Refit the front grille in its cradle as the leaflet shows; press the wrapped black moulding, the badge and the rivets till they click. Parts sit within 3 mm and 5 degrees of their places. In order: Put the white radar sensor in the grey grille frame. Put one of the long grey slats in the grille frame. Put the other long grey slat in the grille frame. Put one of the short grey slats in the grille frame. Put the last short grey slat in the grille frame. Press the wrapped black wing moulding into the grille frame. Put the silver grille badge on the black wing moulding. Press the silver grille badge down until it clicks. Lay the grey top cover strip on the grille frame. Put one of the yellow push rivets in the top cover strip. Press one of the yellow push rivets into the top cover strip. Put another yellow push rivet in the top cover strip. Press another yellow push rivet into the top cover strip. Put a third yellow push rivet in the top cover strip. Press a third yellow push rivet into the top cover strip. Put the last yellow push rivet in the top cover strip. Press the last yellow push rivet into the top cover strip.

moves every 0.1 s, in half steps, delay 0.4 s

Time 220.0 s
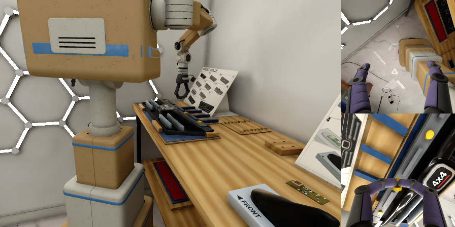C516 R521558535500600500428500431001t500489629i500507630e540459491 L390538515500600500597499476126t500575646i500426647e344444525

B490481425
B489481422
B489480418
B489479416
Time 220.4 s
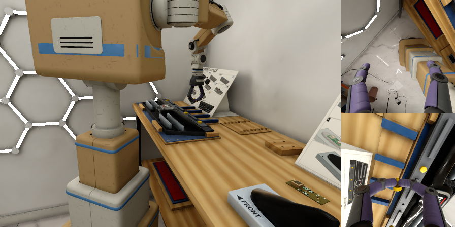C516 R543558512500600500416500445001t500489629i500507630e555459462 L410538517500600500591500458126t500575646i500426647e371444537

B489479415
B489479416
B489479416
B489481421
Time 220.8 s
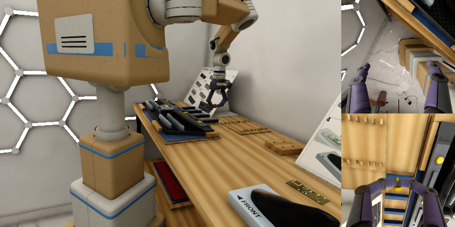C516 R562558484500600500407500463001t500489629i500507630e562459437 L433538515500600500581500441126t500575646i500426647e394444542

B489481422
B490482428
B492484435
B493486441
